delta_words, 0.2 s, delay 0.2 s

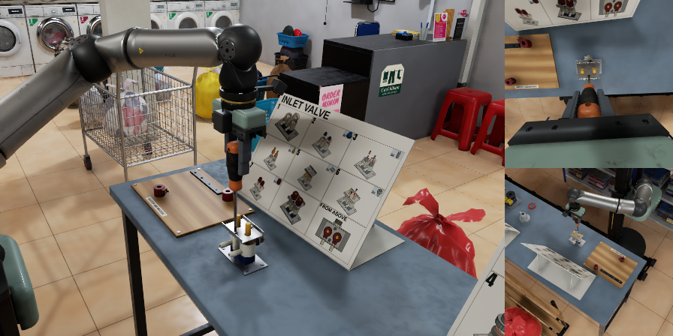R -19 361 782, 0 100 1, 59 1 -81, 32. Base. Camera 582, 1 43 90, 100 -3 0

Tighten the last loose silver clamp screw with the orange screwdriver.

R left 1 down 3 near 1 cw 17 close 5 B500500500
